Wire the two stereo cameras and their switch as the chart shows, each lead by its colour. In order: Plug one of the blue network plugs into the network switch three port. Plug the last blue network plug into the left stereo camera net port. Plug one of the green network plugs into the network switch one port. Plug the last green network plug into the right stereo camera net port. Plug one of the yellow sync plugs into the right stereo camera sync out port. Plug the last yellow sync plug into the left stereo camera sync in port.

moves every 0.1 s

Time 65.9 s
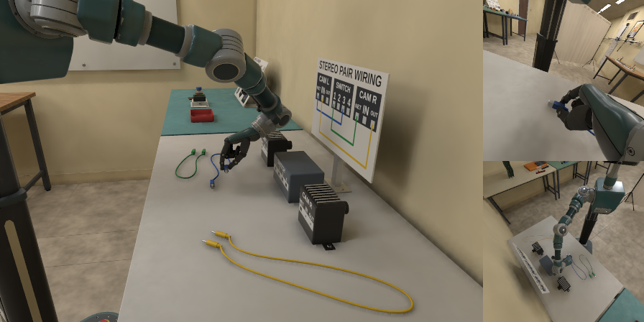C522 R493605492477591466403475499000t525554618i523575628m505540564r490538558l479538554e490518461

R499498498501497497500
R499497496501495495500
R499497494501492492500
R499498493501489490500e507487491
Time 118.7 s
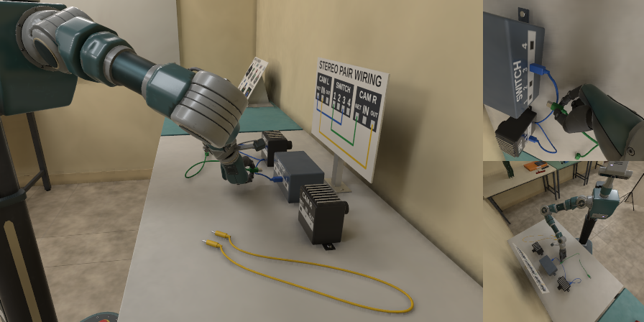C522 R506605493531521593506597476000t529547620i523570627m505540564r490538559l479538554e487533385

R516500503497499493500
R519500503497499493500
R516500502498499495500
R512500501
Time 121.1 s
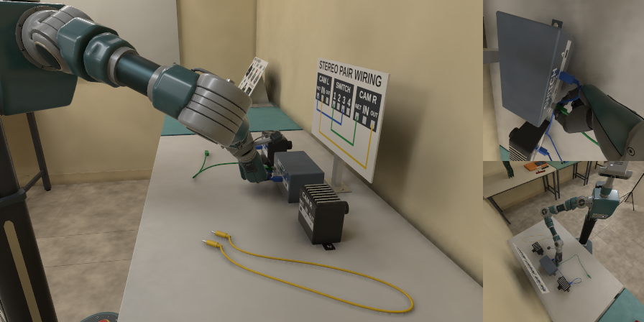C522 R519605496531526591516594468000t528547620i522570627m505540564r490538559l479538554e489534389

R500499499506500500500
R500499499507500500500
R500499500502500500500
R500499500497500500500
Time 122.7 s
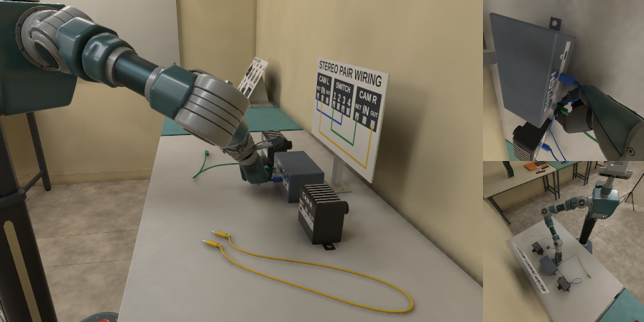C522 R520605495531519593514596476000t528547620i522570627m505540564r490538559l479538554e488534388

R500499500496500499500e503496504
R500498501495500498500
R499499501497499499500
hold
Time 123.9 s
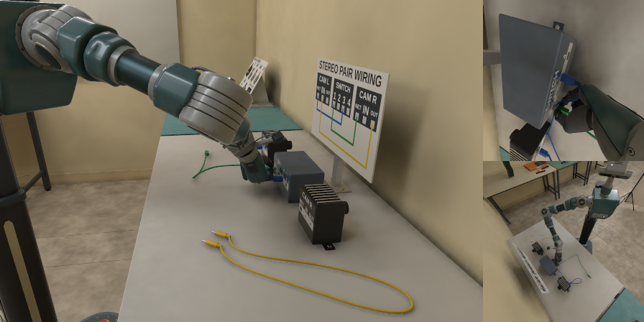C522 R520606495531526591516593468000t528547620i522570627m505540564r490538559l479538554e489534389

R499497501495500499500
R500498500503500500500
R500499499510500501500
R500500498512499501500
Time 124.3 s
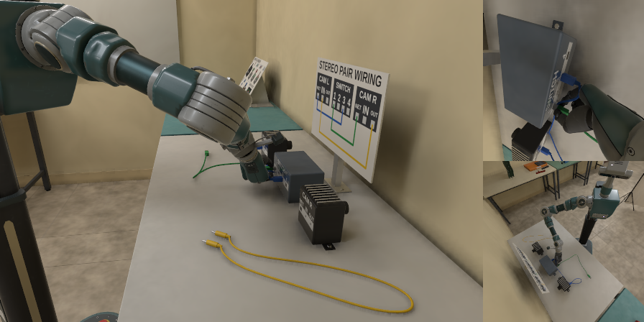C522 R520605495532524592516594470000t528547620i522570627m505540564r490538559l479538554e489534389

R500500499504499500500
R500499500495500499500
R500498502494500499500
hold
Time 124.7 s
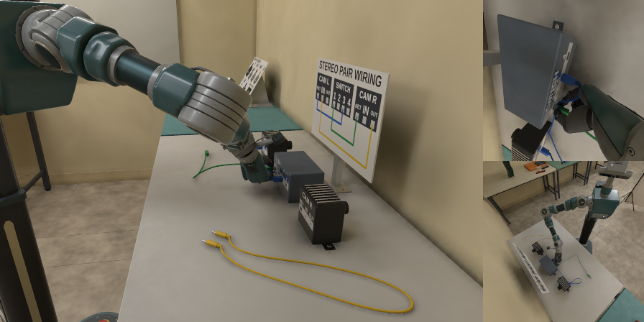C522 R521605495532525592515594469000t528547620i522570627m505540564r490538559l479538554e489534389

R500498500
hold
hold
R500499501
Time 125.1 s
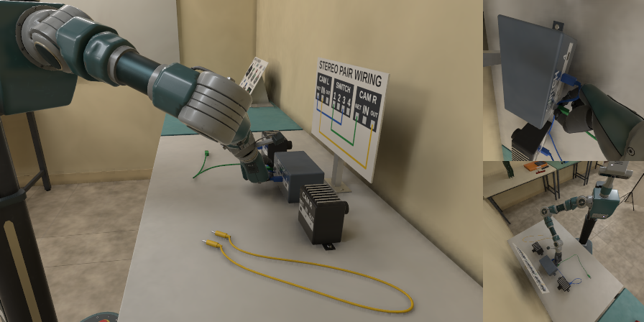C522 R521605495532524592515594470000t528547620i522570627m505540564r490538559l479538554e489533389

hold
hold
R493499500497499499500
R487500499493499499500
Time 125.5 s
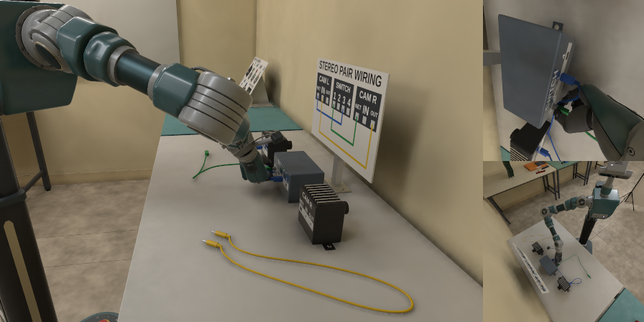C522 R519605495532527591516593467000t528547620i522570627m505540564r490538559l479538554e489534389

R484500499488500499500
R486500500484501499500
R488499501481500498500
R489500501480500498500
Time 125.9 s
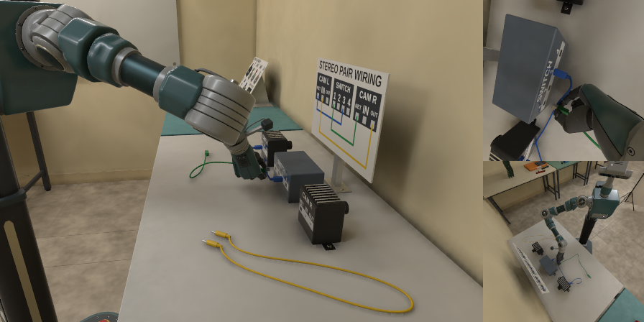C522 R514606495532547582518582446000t528547620i523570627m505540564r490538559l479538554e491535394

R490500501480501498500
R490499501481501498500
R491499501481501498500e506507528
R491500502480501498500
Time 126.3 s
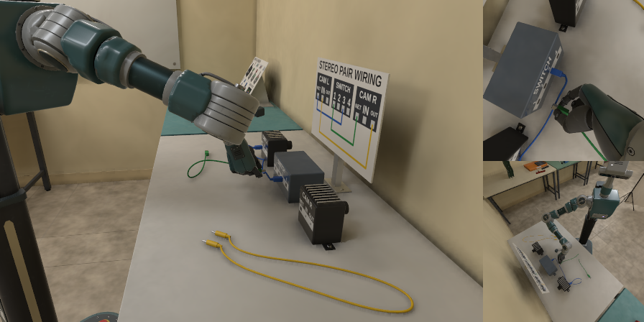C522 R511607494534564568519566428000t528547620i523570627m505540564r490538559l479538554e493539404

R492500503480501499500
R491501502481501499500
R492501501481501498500
R492500502480501498500
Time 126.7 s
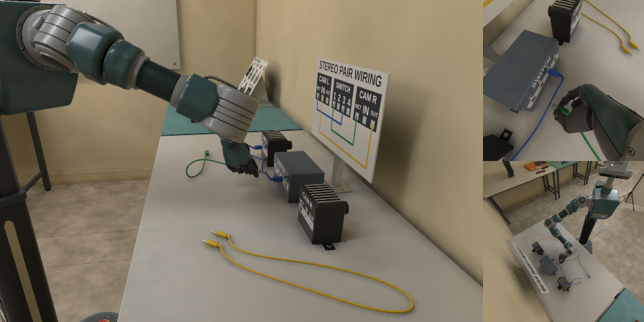C522 R509608494536580547520543412000t528547620i523570627m505540564r490538559l479538554e494542417

R491500503480501498500
R491501503481501498500e501497537
R491502502481501498500e503489539
R492501502481501499500e502486539
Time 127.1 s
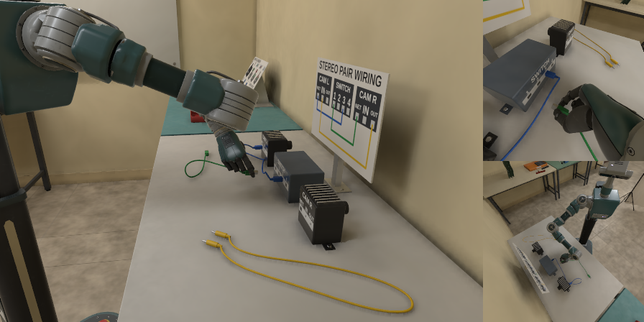C522 R505609494539590520520513403000t528547620i523570627m505540564r490538559l479538554e495542433

R491502502480500499500e498489540
R491502502480500499500e495490541
R490503502481501498500e493489542
R490504502481501498500e490488543
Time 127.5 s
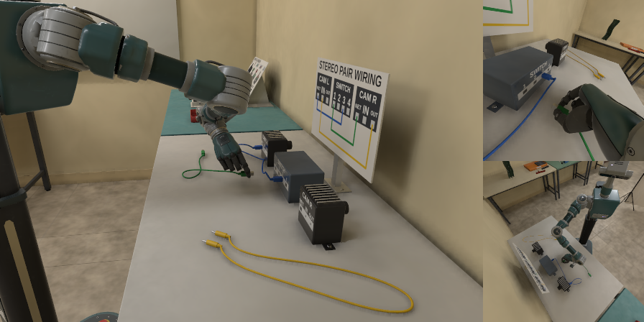C522 R502610494540591497520488403000t528547620i523570627m505540564r490538559l479538554e493537450

R490504502483501499500e488488541
R490504501485501499500e487490536
R490507500491500499500e489493527
R489510499496500500500e491497519
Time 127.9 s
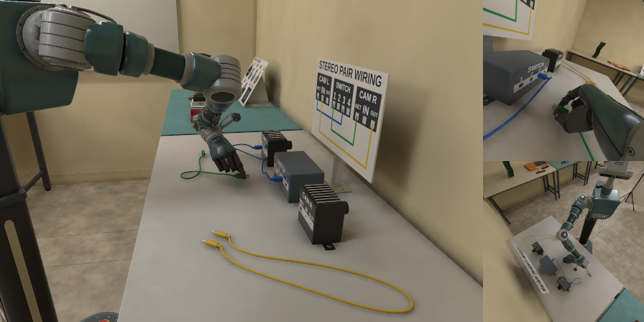C522 R498613494542588477519467407000t529547620i523570627m505540564r490538559l479538554e488533465

R491512499e493499512
R494513500e494503508
R497509500
hold
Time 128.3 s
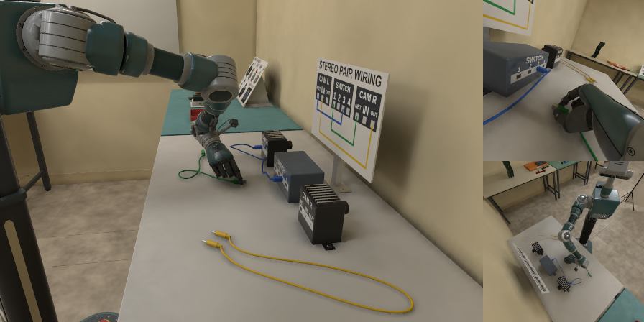C522 R496617494542588477519467408000t529547620i523570627m505540564r490538559l479538554e486533468

hold
Rt494509498i500508500
Rt490515496i500516500
Rt487518494i500518500
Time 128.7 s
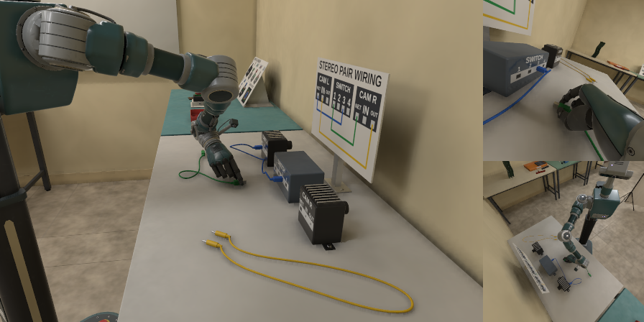C522 R496618494541588477519467408000t521557618i523582627m505540564r490538559l479538554e486534468

Rt491516493i500518499
Rt498507497i501516498
Rt505497501i501501500
Rt507492503i500492501
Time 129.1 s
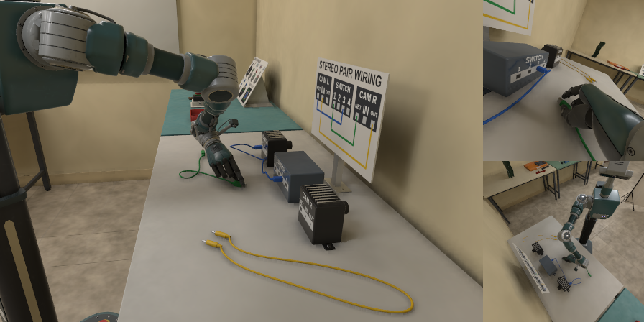C522 R496618494541588477519467408000t520561616i523595626m505541564r490538559l479538554e486534468

Rt506492503i499492501
Rt503494502i499495500
Rt501497500i499497499
Rt501499499i499497499
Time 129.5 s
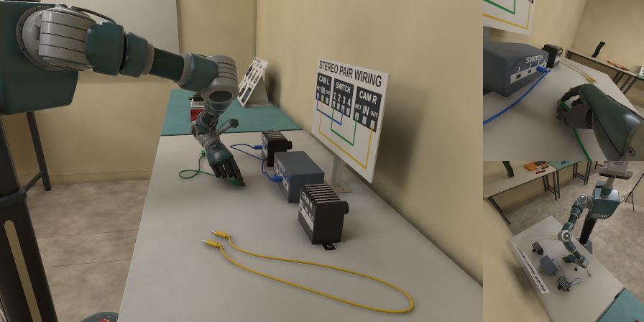C522 R496618494541588477519467408000t524554618i522588627m505540564r490538559l479538554e486534468

Rt500501499
Rt500501499
Rt500499501
R499498500
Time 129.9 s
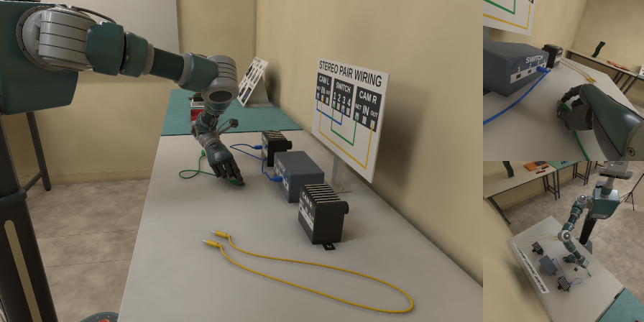C522 R496617494541588477519467408000t524554618i522586626m505540564r490538559l479538554e486534468

R497490500e502489502
R494481501501502499500e503480505
R489475502502506497500e501476510
R484475502502510495500e498480511
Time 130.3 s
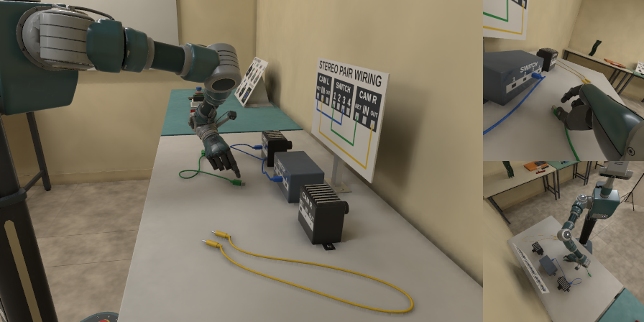C522 R494611494542588477515468406000t525554619i522586626m505540564r490538559l479538554e487527470

R480475503502513494500e496481512
R479478504502513494500e494485514
R485487503501509496500
R492498502500504498500
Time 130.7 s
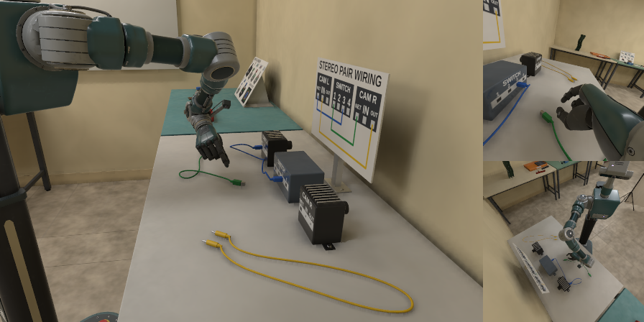C522 R487603495545585472496470405000t525554619i522586626m505540564r490538559l479538554e485520475

R497503501
hold
hold
R499500500
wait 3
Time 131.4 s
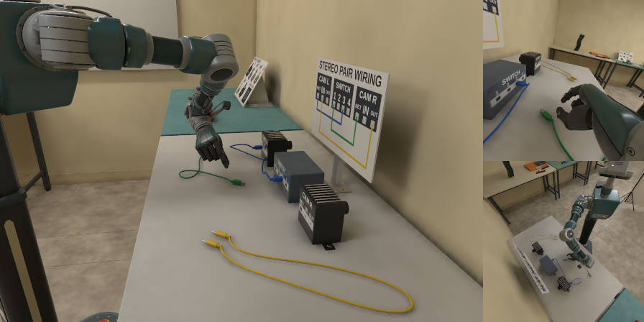C522 R487604496545584471496470405000t525554619i522586626m505540564r490538559l479538554e484521475

R499499501500504500500
R501499503500509500500
R503500504500513500500
R503500503500516500500
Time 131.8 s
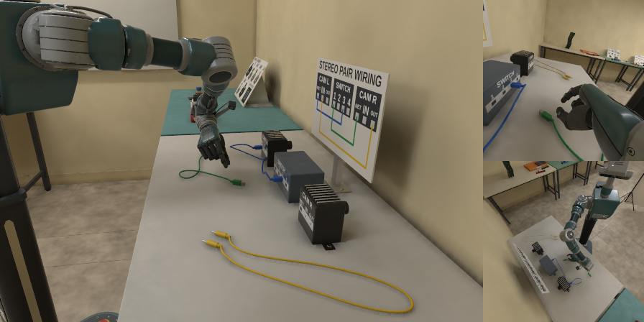C522 R488604497540584465483469406000t525554619i522586626m505540564r490538559l479538554e484523476

R503499503500518499500e495504505
R503499503500518499500e494501507
R502499504500518500500
R503499503500517500500
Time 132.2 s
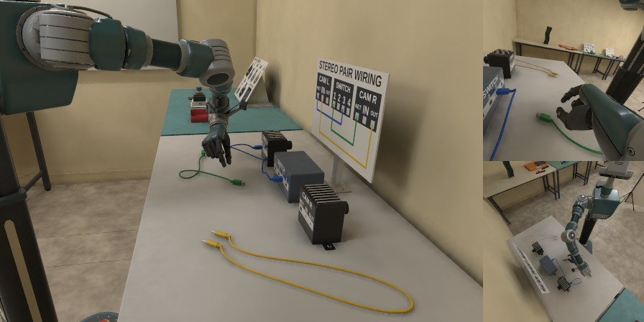C522 R489603498530584455458469415000t525553619i522586626m505540564r490538559l479538554e482524478

R502499502500514500500
R501499501501510500500
R500499501501505500500e497499505
R501499501
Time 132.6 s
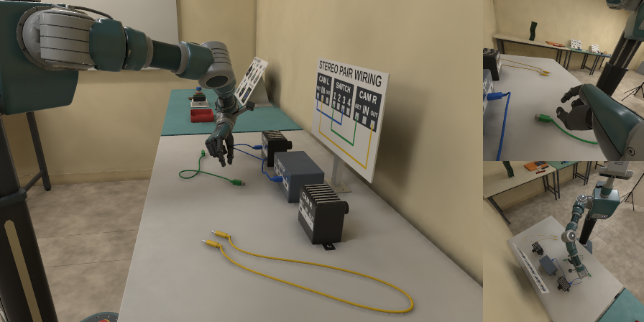C522 R490604498524584452448470420000t525553619i522586626m505540564r490538559l479538554e481526478

hold
hold
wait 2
R503508497
R508517495499500499500
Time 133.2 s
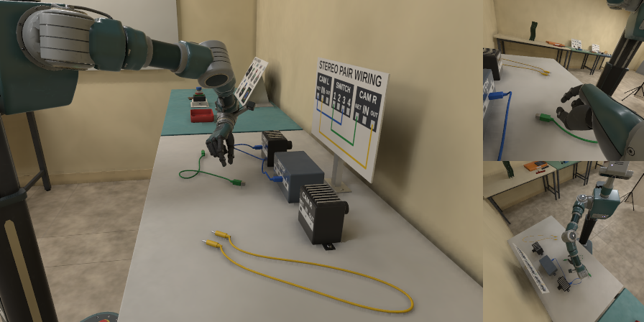C522 R491604498525584452448470420000t525554619i522586626m505540564r490538559l479538554e481526479

R510521493
R509520494500499500500
R507517495
R505514496
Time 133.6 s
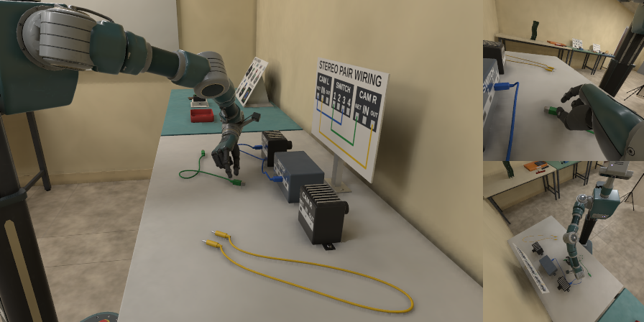C522 R495613496525584452449469420000t525554619i522586626m505540564r490538559l479538554e478533479

R503511497
R502509498
R500506499
R499503500
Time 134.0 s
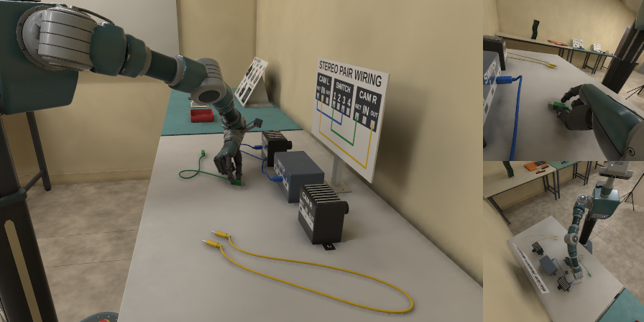C522 R497617495525584452449469420000t525554619i522586626m505540564r490538559l479538554e476537480

R499501500
R499500499
hold
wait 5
R498499498
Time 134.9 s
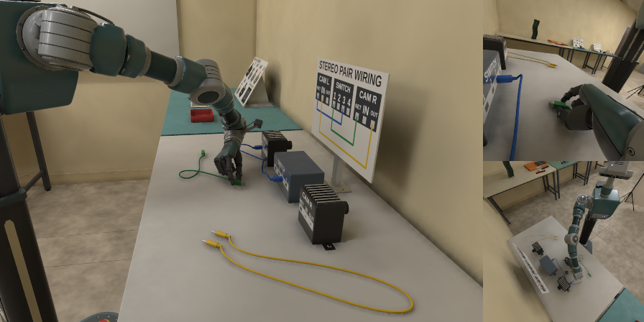C522 R497618495525584452449469420000t525554619i522586626m505540564r490538559l479538554e475537480

hold
hold
R499499500
Ri499493500
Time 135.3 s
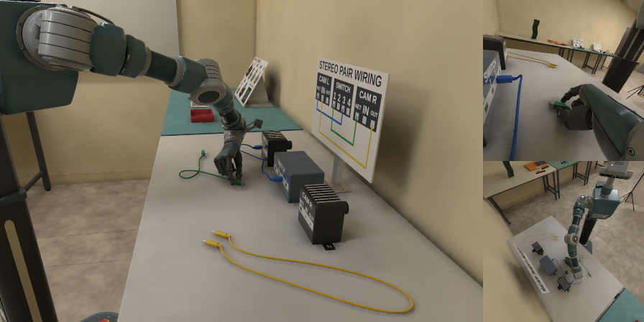C522 R497618495525584452449469420000t525554619i522586626m505540564r490538559l479538554e476537480

Ri500486500
hold
Ri500488500
Ri500489500
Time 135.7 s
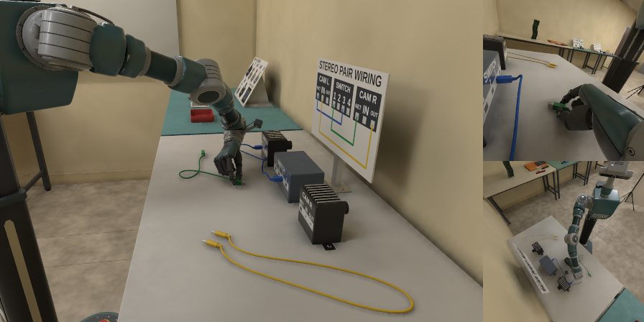C522 R497618495525584452449469420000t525552619i522575627m505540564r490538559l479538554e476537480

Rt499502499i500488500
Rt498504497i500487499
Rt498505496
Rt499507495i500488498
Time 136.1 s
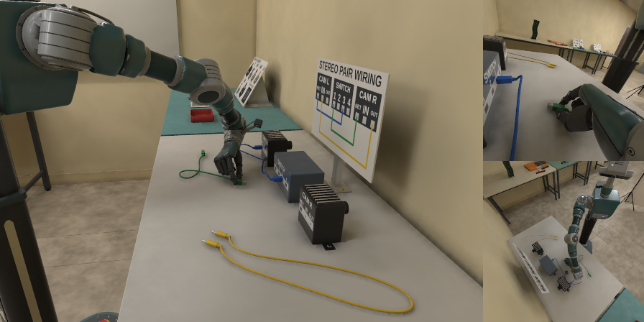C522 R497618495525584452449469420000t524551619i522573628m505540564r490538559l479538554e476537480

Rt501510494
hold
hold
R499490499
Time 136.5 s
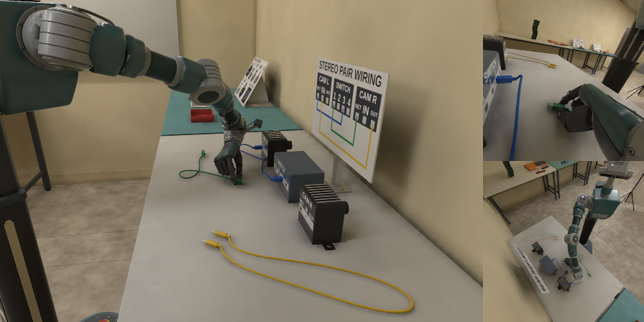C522 R497618495525584452449469420000t525551618i523573628m505540564r490538559l479538554e475537480

R499482499501499499500
R500482498506498497500
R499489497512496495500
R499492497515494494500
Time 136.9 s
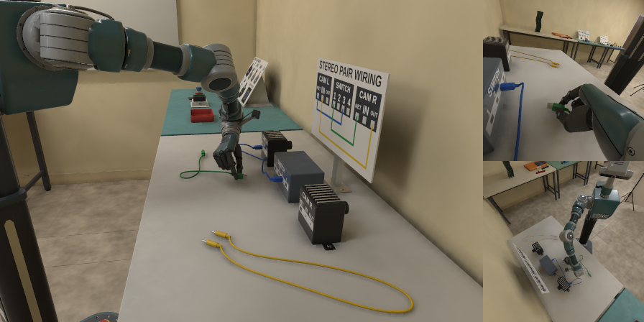C522 R497612495530587460450478416000t525551618i523572628m505540564r490538559l479538554e484527474

R498493497516494494500
R498494497517494495500
R499494497517494495500
R499495497517493496500
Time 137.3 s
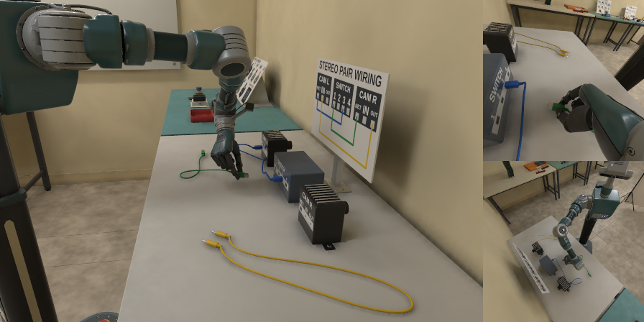C522 R498610494540590485458504409000t525551618i523572628m505540564r490538559l479538554e492517464

R499495496517493496500
R499496496517493497500e513491469
R499496496517494497500e513497463
R500497496517494497500e511499463
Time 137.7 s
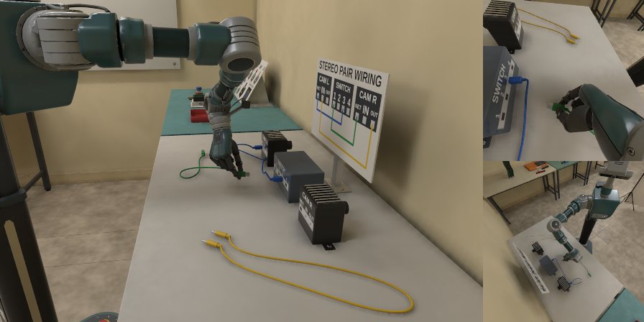C522 R498609494545589512468529410000t525551618i523572628m505540564r490538559l479538554e498512450

R501497496517494497500
R500496497518493498500
R500497497518493499500
R501497496517493499500
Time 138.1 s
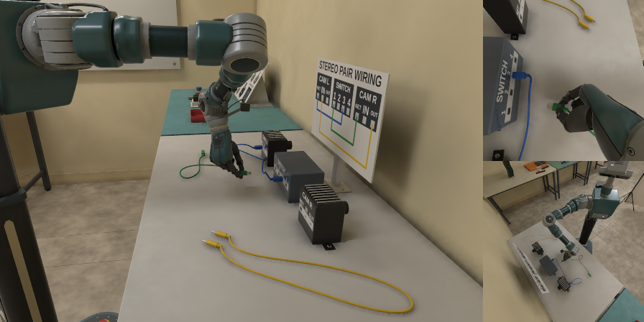C522 R499607494544579542478555419000t525551618i523573628m505540564r490538559l479538554e501511435

R501498496517493499500
R501498497518493499500
R501499496518493500500
R501498496517493501500e495511457
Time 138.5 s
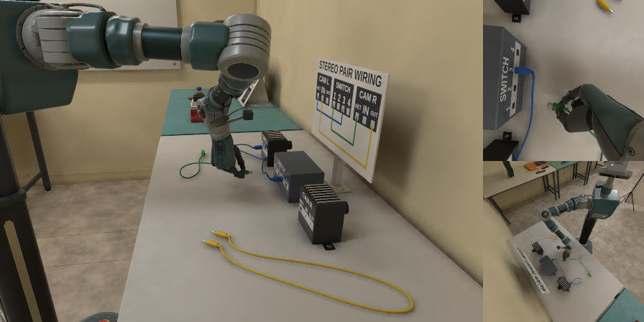C522 R499606494540567562485572432000t525551618i523573628m505540564r490538559l479538554e501512419

R502498496517493501500
R503498497518494501500
R504498498518494501500
R504498498517493502500
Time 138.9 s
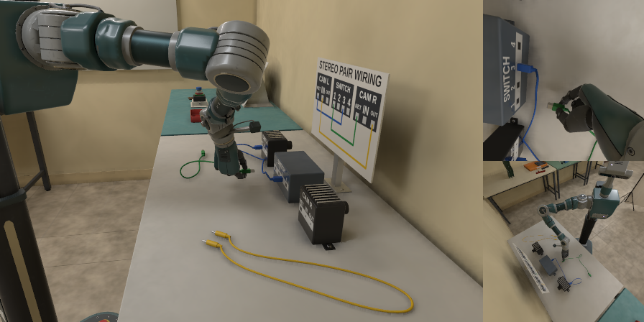C522 R501605493533550580488586451000t525551618i523573628m505540564r490538559l479538554e498515403

R506498498515494502500
R511498499509496501500
R515499500
R511499501
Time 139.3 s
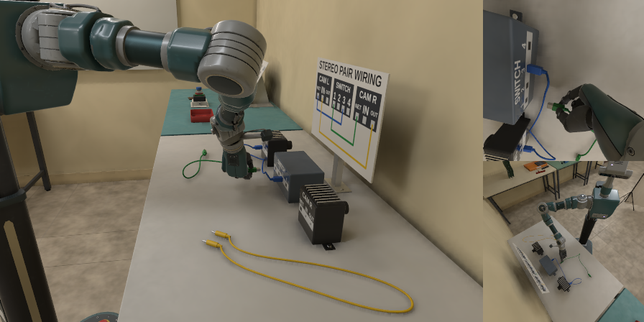C522 R506604493527538588489592463000t525551618i523573628m505540564r490538559l479538554e496515396

R504499501
R500499500
hold
hold
R508501501501499501500
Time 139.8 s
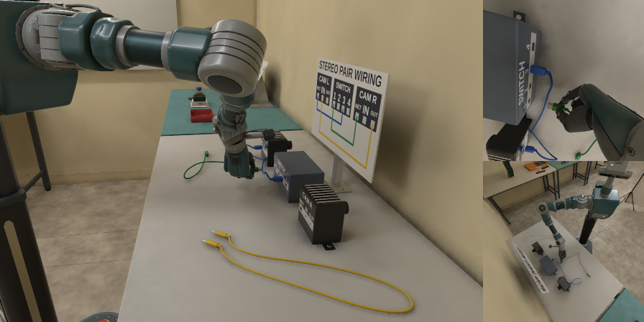C522 R507604493527538588489592463000t525551618i523573628m505540564r490538559l479538554e496515396

R518501503502497502500
R521500504502497502500e501498502
R518499504502498502500e501499502
R513499502501499501500
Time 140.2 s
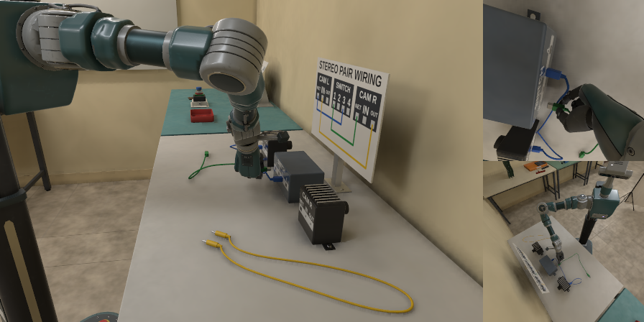C522 R515604495523537590487593465000t525551618i523573628m505540564r490538559l479538554e496514397

R509498502
R506499501
R504499501
R503499500
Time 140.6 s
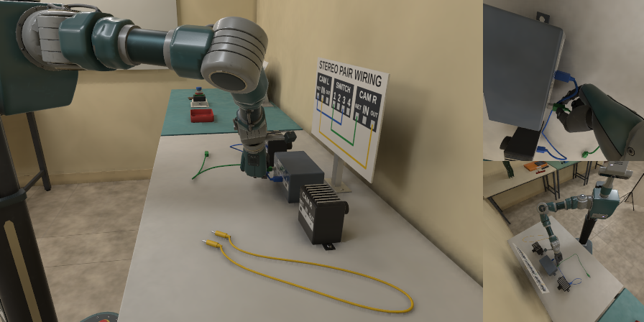C522 R518604495522537590487593465000t524551618i523573628m505540564r490538559l479538554e497514398

R502499501
R501500501t500502501
Rt501503501
Rt502506500
